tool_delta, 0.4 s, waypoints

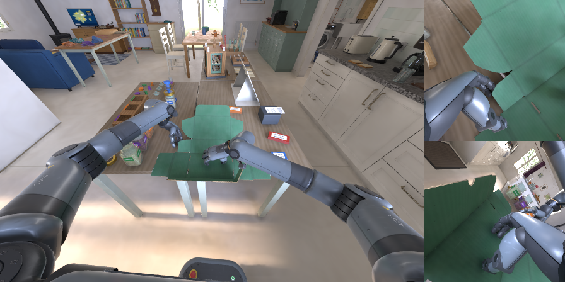R 15 581 428, -4 96 27, -100 -4 2, 60, tips 16 7 123, 27 84 124, 6 84 125, -16 85 121. L -192 556 536, 17 82 -55, -15 -53 -83, 61, tips 16 -8 124, 27 -85 125, 6 -85 125, -16 -86 121. Base. Head 4 45. Camera 1421, 0 71 70, 100 0 0

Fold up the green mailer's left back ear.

R504497516500501499498t501503500i500500500m500500500r500500500 L516539494500508505501t500500500i500499500m500500500r500500500 B500500500 E499500
